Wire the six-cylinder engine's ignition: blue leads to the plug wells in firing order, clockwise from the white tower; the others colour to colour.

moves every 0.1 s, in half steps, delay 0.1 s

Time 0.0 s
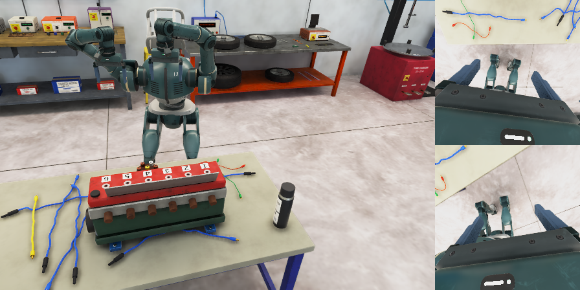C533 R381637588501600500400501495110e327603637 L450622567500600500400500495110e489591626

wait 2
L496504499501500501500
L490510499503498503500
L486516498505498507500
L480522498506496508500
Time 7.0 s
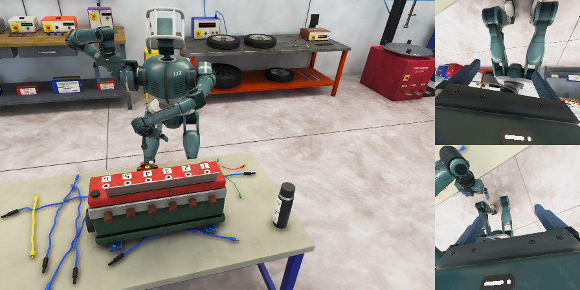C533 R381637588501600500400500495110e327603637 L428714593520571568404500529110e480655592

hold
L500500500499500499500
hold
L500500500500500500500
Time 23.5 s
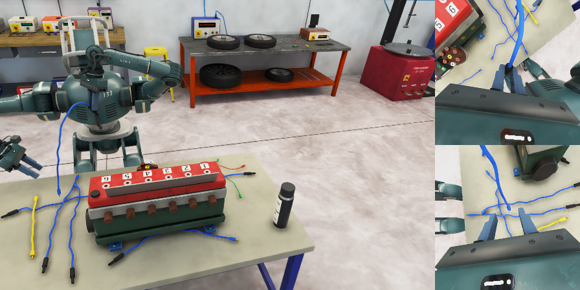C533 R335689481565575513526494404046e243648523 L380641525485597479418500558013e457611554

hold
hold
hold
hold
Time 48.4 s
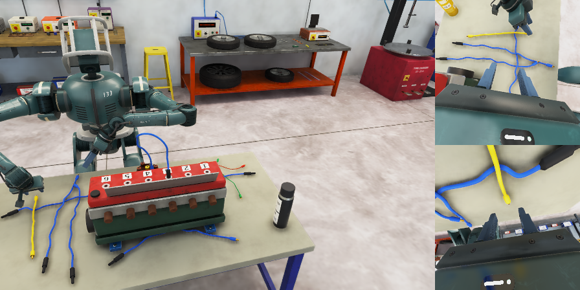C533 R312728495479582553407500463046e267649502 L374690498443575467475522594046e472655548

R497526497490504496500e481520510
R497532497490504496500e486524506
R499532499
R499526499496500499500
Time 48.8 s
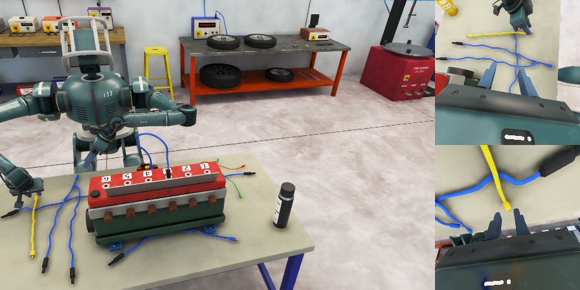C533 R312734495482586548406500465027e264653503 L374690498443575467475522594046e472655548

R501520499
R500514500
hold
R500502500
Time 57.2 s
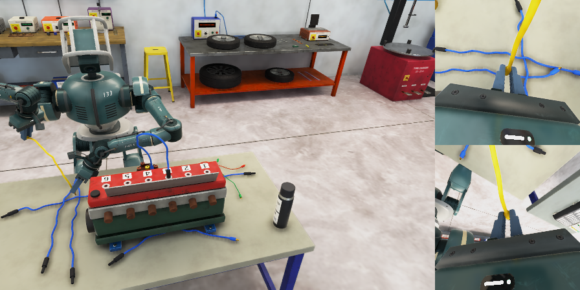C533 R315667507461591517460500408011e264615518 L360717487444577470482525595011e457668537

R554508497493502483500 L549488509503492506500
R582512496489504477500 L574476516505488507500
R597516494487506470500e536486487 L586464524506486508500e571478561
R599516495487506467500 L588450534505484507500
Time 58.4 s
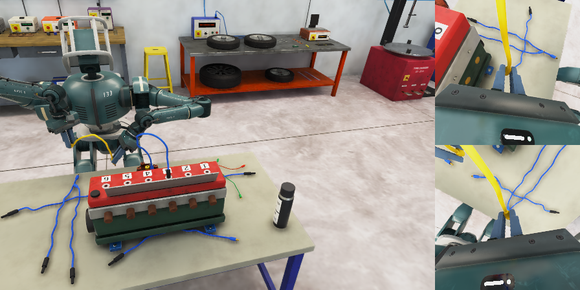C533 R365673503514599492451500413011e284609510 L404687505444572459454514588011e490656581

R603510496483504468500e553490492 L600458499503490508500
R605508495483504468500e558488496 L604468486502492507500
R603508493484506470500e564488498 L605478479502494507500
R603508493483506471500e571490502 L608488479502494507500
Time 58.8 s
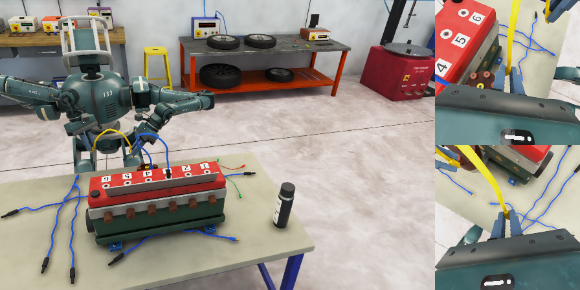C533 R386675502534592479448500415011e297607509 L425679504443569457447509585011e492655593

R605508495481506470500e575488506 L610494483500492508500
R605508495480506468500e581490511 L609504490499488510500
R606504493480506468500e586494513 L607516497499486510500
R606504493480506471500e587504511 L605526506498482511500
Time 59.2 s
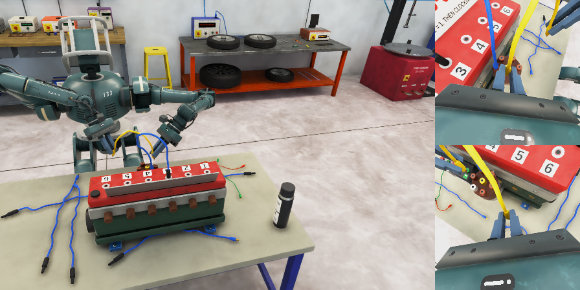C533 R408677501551579466444500417011e314605511 L448679501441565453441505581011e493656600

R602502495480506471500e585516507 L601534513496480513500
R595506494482506473500e578528503 L591538515496482513500
R584508490485504475500e571534499 L576538512496484510500
R563514487488504484500e552534496 L544534502499488507500
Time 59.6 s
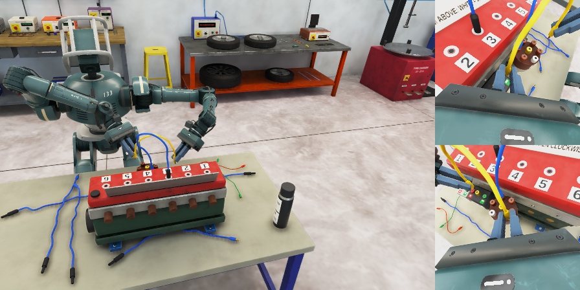C533 R429678500563563455441500419011e330610511 L468686503442559444431501573011e492658609

R539516487492502490500 L517528493499494504500
R517512491 L500518492
R504504493 L497508494
R500500497
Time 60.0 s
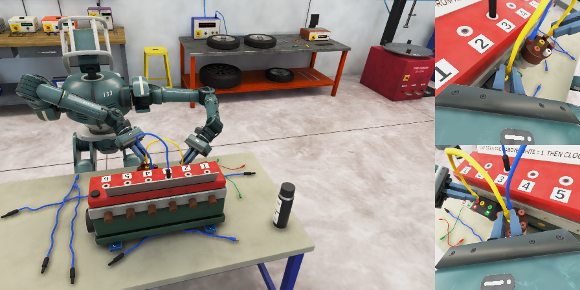C533 R436680498566557451441500420011e335614510 L472691502443557441428500570011e492658609

hold
hold
R501504499499500499500 L499504501
R501506499496500496500 L497510503501500501500
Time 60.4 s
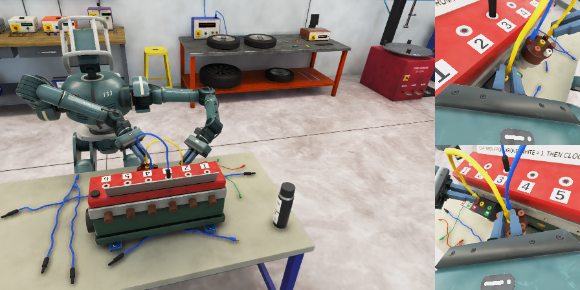C533 R436681497566557451441500420011e335615510 L472691502443557441428500570011e492658609

R501508499 L497514503
R501508499 L499514501
R501508499499500499500 L500512500
R501510499 L500510500
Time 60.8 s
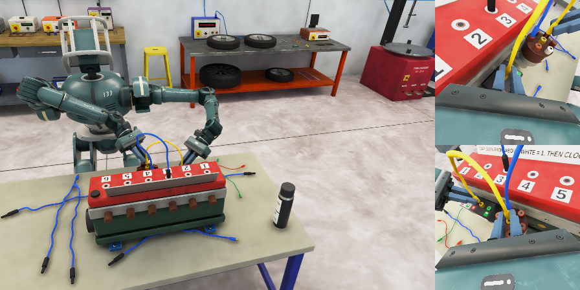C533 R436682497567555450441499420011e335617509 L471694503443557442428499570011e492659609

R500510500 L500510500
R500510500 L500510500
R500512500501500501500 L500512500503500500500
R500514500503500503500 L500514500
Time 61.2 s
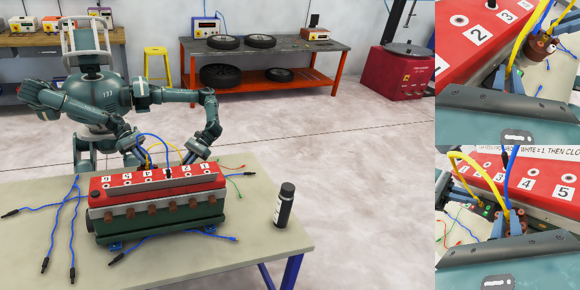C533 R437684497567554450441499420011e336618508 L471695503443557441428499569011e492659609

hold
L499512501
hold
hold
R500512500503500503500 L499512501504500498500
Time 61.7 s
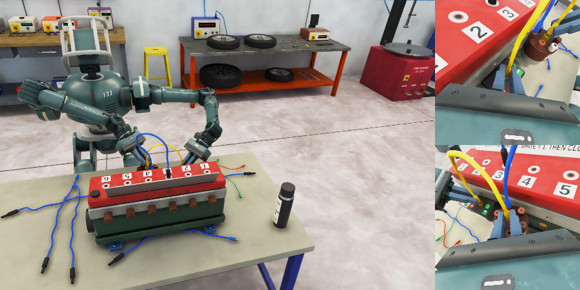C533 R437685497567555450441500420011e336618508 L471696503443558441428499569011e492659609

R500518500504500504500 L500518503507502498500
R500526500e510504504 L500526503507502498500
R501530501505500507500e513506504 L500530503507502498500
R501534501e513510501 L500532503
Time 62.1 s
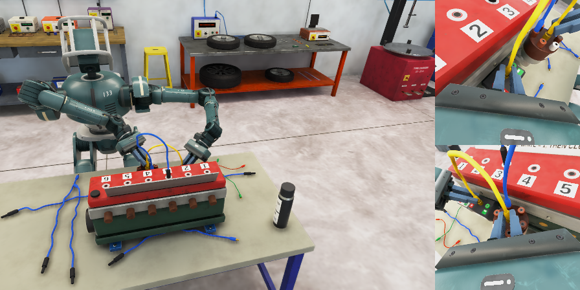C533 R437686497567556451441500420011e337619509 L471698503443559442428499570011e492659608

R501536501 L500536503507502498500
R501538501507500507500 L500538503
hold
hold
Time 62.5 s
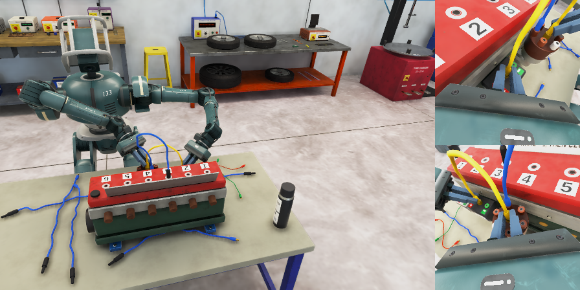C533 R437686497567555450440500420011e337619508 L471698503443558442428499570011e492659608

R501530501505498507500 L500530503507500498500
R500524500503500503500 L500522503506500500500
R501516499503500503500 L500514503504500498500
R500510497501500501500 L499508501503500500500
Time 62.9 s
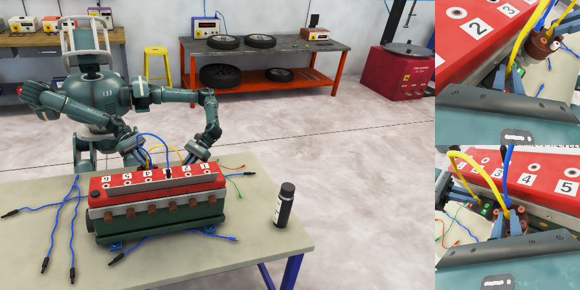C533 R436687497567554450440500420011e337619508 L472698503443557441428499569011e492659608

R500504497 L499504501
R500500497500500500500 L499500501501502501500
R500498497 L499496501
R500496497 L499496501500500500500
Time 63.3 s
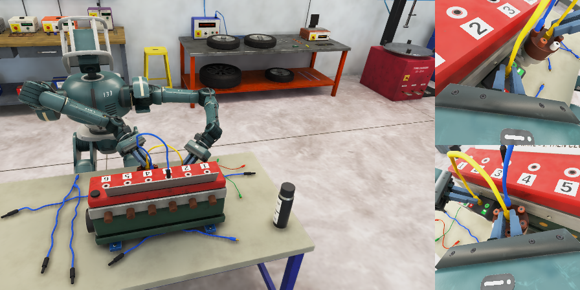C533 R436687497567554450441500420011e336619508 L472698503443557441428499569011e492659609

L499494501
R500496497499502499500
hold
hold
R499498501500500500500 L500498500500500500500
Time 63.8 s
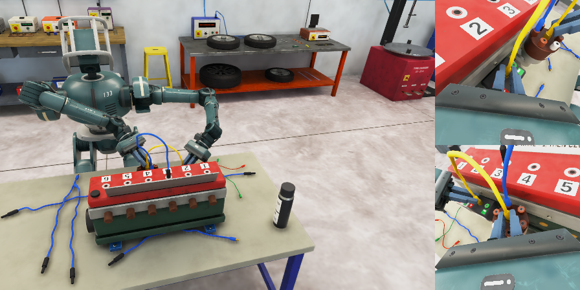C533 R436687497567555450440500420011e336619508 L472698503443558441428499569011e492659609

hold
hold
hold
R500500500
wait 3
R500500500500500500511 L500500500500500500511
hold
hold
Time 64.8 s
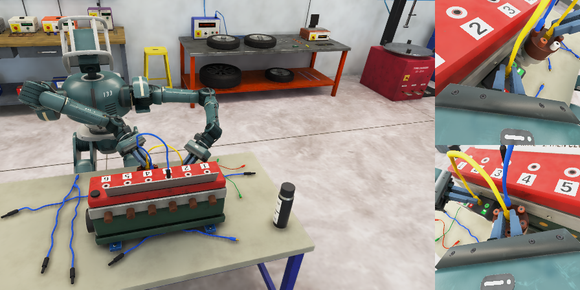C533 R436686497567555450440500420020e336619508 L471697503443558441428499569019e492659609

hold
hold
hold
R481486512499500499500 L514486518499500501500
R462472525 L527472535500502500500
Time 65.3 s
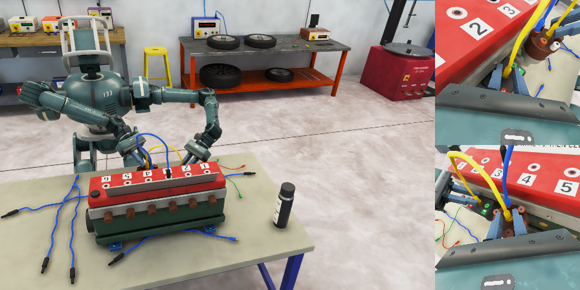C533 R436686497567555450440500420022e335619508 L472697503443558441428499569022e492659610

R445464531500494503500 L531470549505502494500
R439470529505488507500e439454507 L524480548514502488500
R442480520508482512500e435456509 L504494541520502481500
R450488511509478517500e438462509 L486506530526502475500
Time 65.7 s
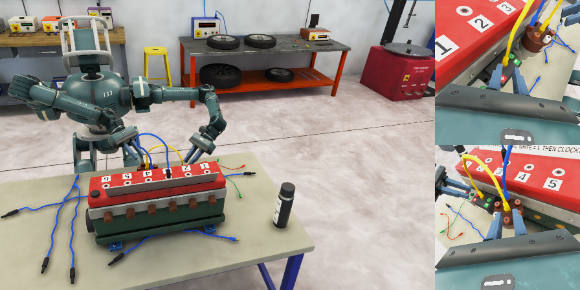C533 R425680503568557455445499417022e324610509 L477692512446564445428499570022e491657616

R459494504510476519500 L474516523528502472500
R462498501510476519500 L473518518530502473500
R464500498510476519500 L471520517530504473500
R466498496508474518500 L468520514528504472500
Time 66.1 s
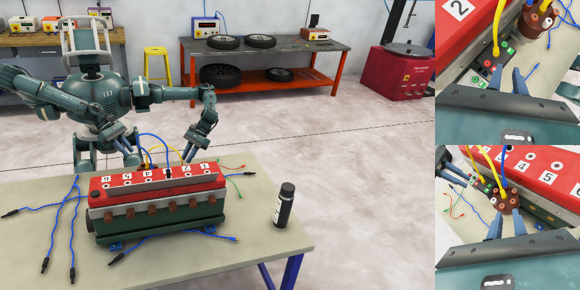C533 R416679504566569470460499408022e314603512 L472695517459583461430499571022e492657612

R468498493505474518500 L467520513527504473500
R467500495505474518524 L465518515527502473524
R467502495505474521500 L464520513528502472500
R466502493504472522500 L461520513527502470500
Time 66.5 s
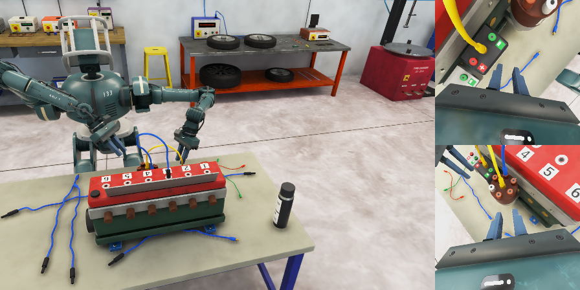C533 R409678503561578485477499403028e306607508 L465699520476595479431499572026e493657603

R464504489504470522500 L457520515527498473500
R461504486503468524500e479538476 L453518517527496473500
R459506482500468524500 L449516518526492475500
R461506481497468524500 L446514518524490476500e489496426
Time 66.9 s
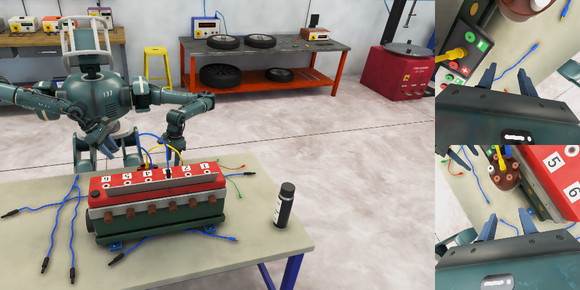C533 R402679501549587499498500400046e301615503 L456703523497600498430499571046e492659588

R459508477497468524500 L443512519522486479500
R460508472497468524500 L440512519522484482500
R460510470496468523500 L436512520519482485500
R460510467493468523500 L433510520516478488500e475486432
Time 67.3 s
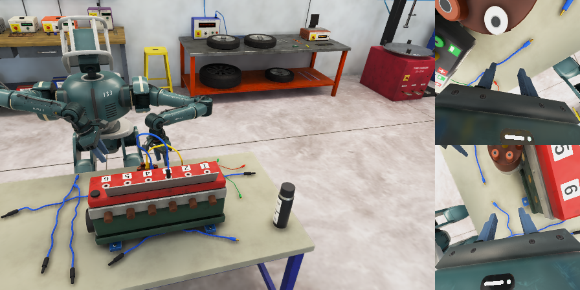C533 R393681496533594507521500402046e301619500 L444706527511598514423499564046e487658573

R460510464491470525500e507502498 L430508521514474491500e473468438
R461512462490470523500e516500501 L427506521514472494500e470470441
R461514460490470523500 L423508522511470497500e467486444
R462514455488468522500e513504498 L422506521508466497500e469500448
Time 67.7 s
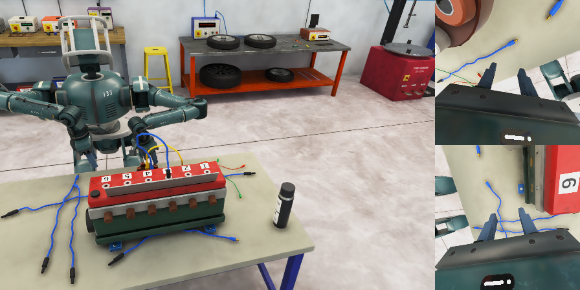C533 R385683489515599507542500409046e304621500 L429707532514595526413499548046e481653560

R462514452487468521500e511502497 L420506523507464498500
R465516449485468519500e511500497 L419506518506464500500
R466522448485470519500e510506498 L417510517506466500500
R467522446484470518500 L420508514507468498500
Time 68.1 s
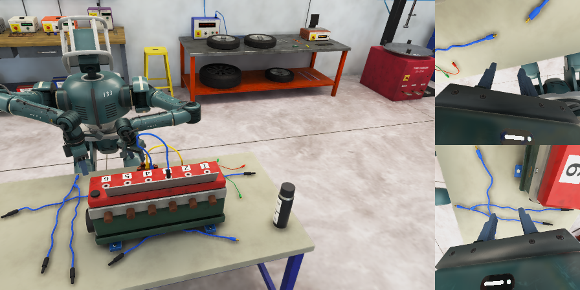C533 R377686479499600499562500421046e306621499 L413709536508594534403500525046e474655550

R469524445482470516500 L421508513508470500500
R471526442482468516500 L420510508510470501500
R474528439481468515500 L421510504510470501500
R476532438479470514500 L421512504511472499500
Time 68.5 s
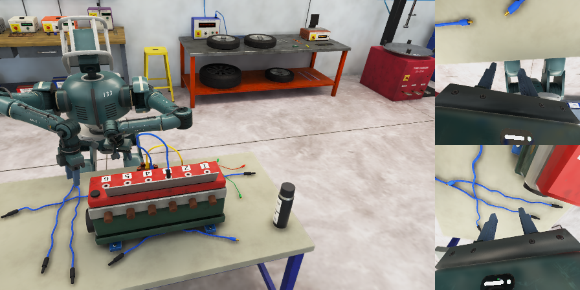C533 R370691467488598486578500437046e307624498 L396710539501591541400500504046e464658541

R475534435478470512500e504508496 L421514501511474502500
R480536433478470512500e504510496 L421514498513476504500
R484536431478468510500e503514494 L422514494513478504500
R485540430478468510500 L423514493514478502500
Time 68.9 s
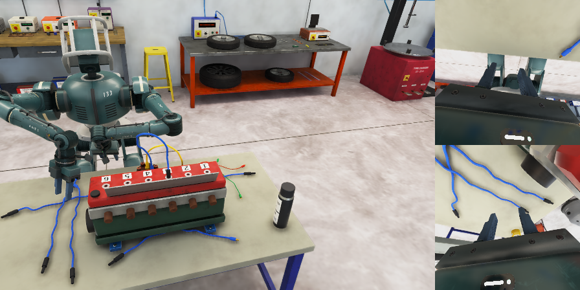C533 R365699454484594469589500455046e307626497 L380713539493587548401500485046e453662534

R486542426476470508500 L423516490513480504500
R489544426476470505500 L423516487514480505500
R489546426476468505500e482546484 L424518486516482506500
R489548426476468503500e476558481 L424518486516482506500
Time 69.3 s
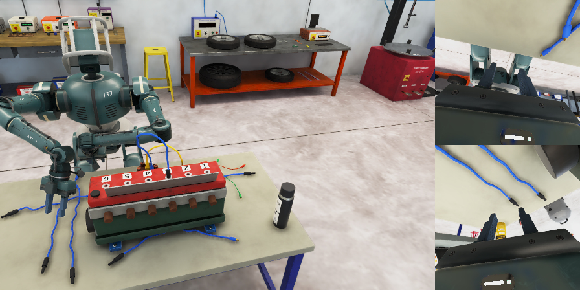C533 R362707438488586451597500476046e306633495 L363716537484581556404500471046e442668529

R492550425475470501500e475566483 L423520484513482506500
R493550427476470500500e481556488 L423522484513482506500
R494550432477472498500e484554491 L429524487513484506500
R494548441480474498500e483560492 L438528488513486506500
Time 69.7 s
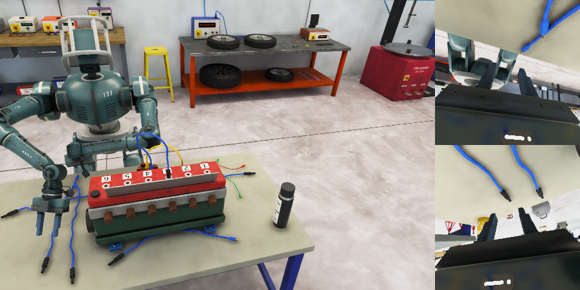C533 R360718423498576435600501498046e302645492 L348721534473574561409500460046e430675527

R497546462486484498500 L460532491507490504500
R498540482493492499500 L481532497503494503500
R503522494 L496522499
R501510499 L500510500
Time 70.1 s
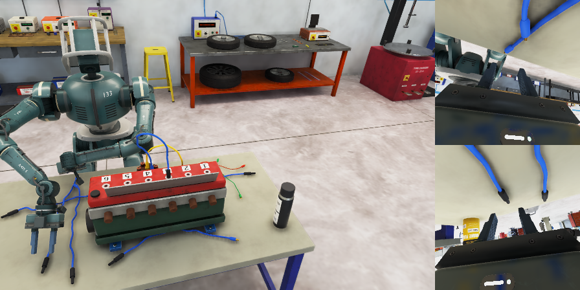C533 R359727416505571430600501509046e300653491 L340727533468570563411500454046e426680528

hold
hold
hold
R500512500501498499483 L500512503500504500486
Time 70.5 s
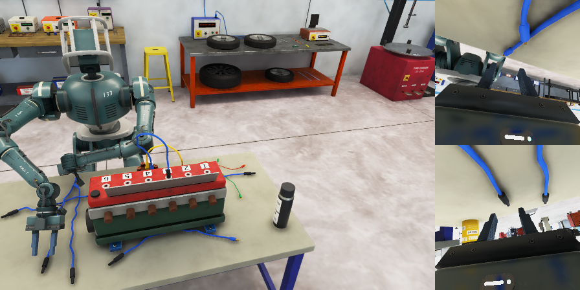C533 R359727416506571429600501509046e301653491 L340728533468571563411500454046e426680528

R499524499500496497500 L502526507500506500500
R496534499500496497500 L502534507500506500500
R497534500500496500500 L500532503
R500530500500498500500 L499530501
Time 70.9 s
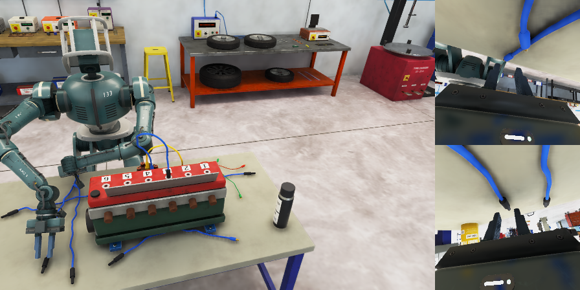C533 R359732416508571430599499511029e300657491 L341733534470571564410500457032e425683529

R503524500 L500524500
R501516499 L500516500
R500510500 L500510500
hold
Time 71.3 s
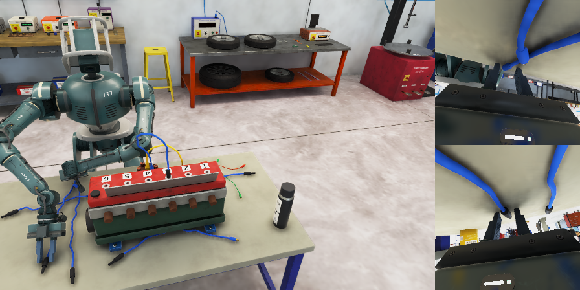C533 R359737416509571430599499512029e301660491 L341737534470571564410500457032e424685529

hold
R499502501500500500471 L500500500500500500468
hold
R500502500
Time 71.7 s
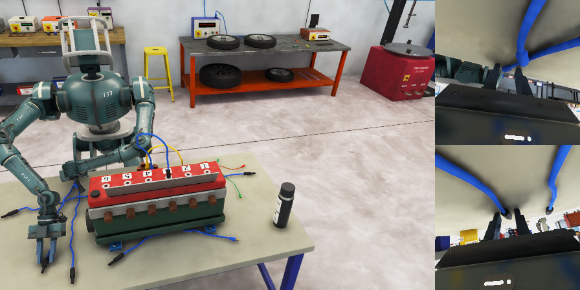C533 R358737416508570429599500511023e301660491 L341738534470571564410500457027e424685529

hold
hold
hold
R503502500
